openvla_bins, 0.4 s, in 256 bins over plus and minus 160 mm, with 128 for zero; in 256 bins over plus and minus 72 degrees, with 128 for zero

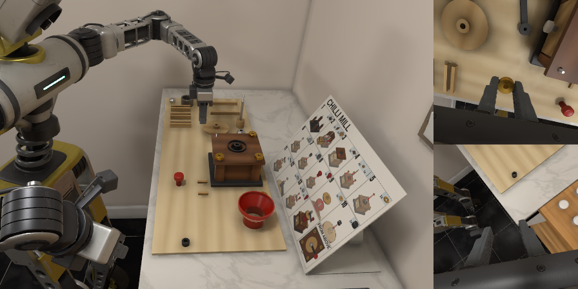R -186 175 572, 13 43 89, 93 25 -26, 42. L -47 -89 1108, -6 81 59, 11 59 -80, 24. Camera 706, 6 -81 -58

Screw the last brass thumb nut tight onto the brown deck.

128 128 128 128 128 128 97 146 128 96 131 82 94 0
